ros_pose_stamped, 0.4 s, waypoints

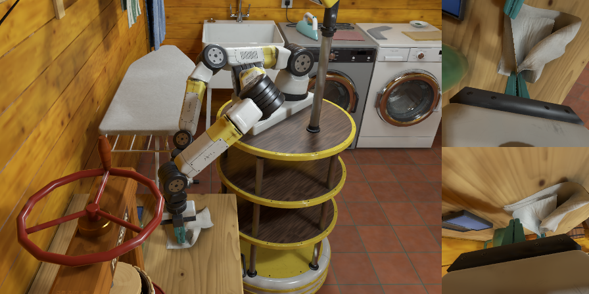R 33 621 41, -36 64 -68, -83 -56 -8, 1. L -93 673 37, 2 -9 -100, -61 -79 6, 2. Camera -846 1279 986, 59 -61 -53, -72 -70 1
right_pose: {position: {x: 0.0332, y: 0.6207, z: 0.0405}, orientation: {x: -0.817, y: 0.417, z: 0.333, w: 0.219}}
right_gripper: {position: 0.0011}
left_pose: {position: {x: -0.0926, y: 0.6732, z: 0.0368}, orientation: {x: 0.946, y: -0.322, z: 0.026, w: 0.038}}
left_gripper: {position: 0.0023}

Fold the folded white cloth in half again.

right_pose: {position: {x: 0.0409, y: 0.6201, z: 0.0426}, orientation: {x: -0.819, y: 0.421, z: 0.324, w: 0.219}}
right_gripper: {position: 0.0301}
left_pose: {position: {x: -0.0983, y: 0.6748, z: 0.0388}, orientation: {x: 0.946, y: -0.322, z: 0.022, w: 0.037}}
left_gripper: {position: 0.0031}
